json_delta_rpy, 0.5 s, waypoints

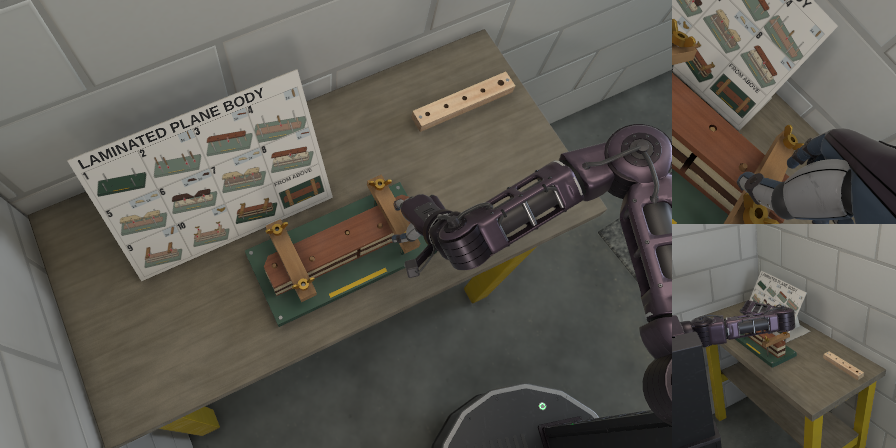R 315 -514 157, 0 -1 -100, 25 -97 1, 17, tips 44 36 100, 14 87 103, 4 46 91, -9 34 73, -17 32 58. Base. Camera 529 -175 1177, -8 -34 -94, -98 19 1

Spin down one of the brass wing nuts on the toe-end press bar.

{"arm": {"position": {"x": -0.1, "y": 0.0, "z": 0.0}, "grip": 0.27, "thumb": {"thumb_x": 5.0, "thumb_y": 45.9, "thumb_z": -33.7}, "index": {"index_x": 4.7, "index_y": 20.1, "index_z": -7.9}, "middle": {"middle_x": -0.2, "middle_y": 74.5, "middle_z": 3.6}, "ring": {"ring_x": -5.7, "ring_y": 81.8, "ring_z": 14.4}, "little": {"little_x": -18.0, "little_y": 66.5, "little_z": 17.2}}, "base": {"forward": 0.1, "left": -0.5, "turn_left": 0.0}}
